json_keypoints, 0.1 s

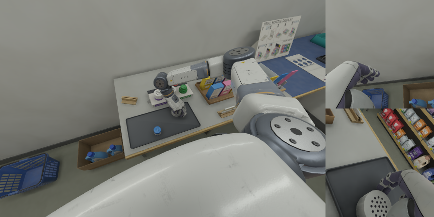R 397 -264 31, 0 0 -100, -90 -43 0, 72, tips 15 3 124, 23 90 125, 6 90 125, -10 40 66, -21 39 59. L 420 306 451, 0 0 -100, -93 -36 0, 96, tips 15 12 123, 21 -106 124, 4 -106 125, -13 -107 122, -28 -104 102. Base. Head -26 57. Camera 113 -31 605, 49 -24 -84, -44 -90 0
{"right": {"points": [397.1, -264.6, 151.0, 437.9, -244.6, 30.8, 355.2, -284.1, 31.1], "thumb": [14.6, 3.4, 124.2], "index": [23.3, 90.0, 125.2], "middle": [6.4, 90.1, 125.4], "ring": [-9.7, 40.3, 65.9], "little": [-21.4, 39.0, 59.5]}, "left": {"points": [420.3, 305.2, 570.7, 366.0, 284.7, 450.8, 474.1, 326.6, 450.7], "thumb": [15.0, 12.0, 123.1], "index": [21.1, -105.7, 124.2], "middle": [4.0, -106.2, 125.3], "ring": [-12.6, -106.9, 121.5], "little": [-28.2, -104.4, 102.2]}, "base": [0.0, 0.0, 0.000], "head": [-0.455, 0.995]}

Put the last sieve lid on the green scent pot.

{"right": {"points": [397.0, -264.6, 149.9, 426.6, -250.0, 29.8, 366.5, -278.7, 30.1], "thumb": [14.6, 16.2, 124.2], "index": [23.3, 77.1, 125.3], "middle": [6.4, 77.2, 125.4], "little": [-21.2, 39.0, 59.3]}, "left": {"points": [420.4, 305.2, 570.7, 366.1, 284.7, 450.8, 474.2, 326.6, 450.7]}, "base": [-0.1, -0.2, 0.000]}
